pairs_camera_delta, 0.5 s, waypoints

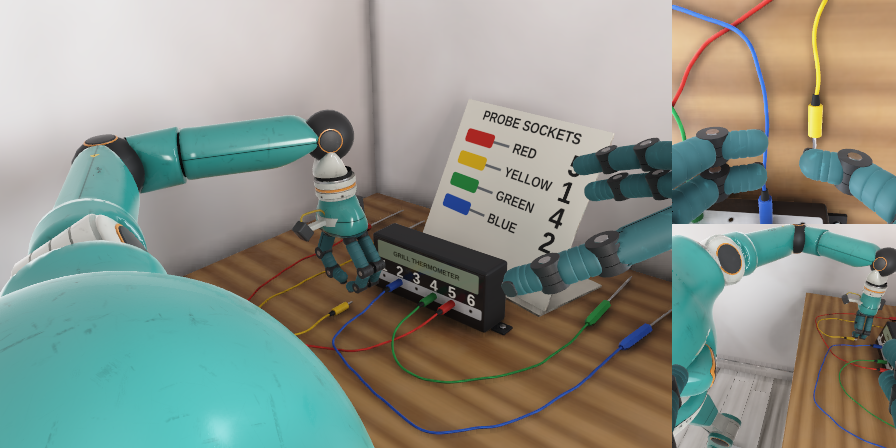R 159 -2 447, -68 19 71, 57 -48 67, 126, tips 0 -75 146, 12 74 147, -12 74 147. L 22 94 990, 14 93 35, -62 -19 76, 18, tips 0 18 129, 12 -17 130, -12 -17 131. Camera 545, -6 -91 -41

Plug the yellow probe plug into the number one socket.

R: position x=+0 y=+0 z=+0 | L: position x=-24 y=+13 z=+12 rotation rx=+3.5 ry=-2.1 rz=+4.0 grip=+1 thumb thumb_x=+0 thumb_y=+0 thumb_z=+0 index index_x=+0 index_y=-1 index_z=+0 middle middle_x=+0 middle_y=-1 middle_z=+0
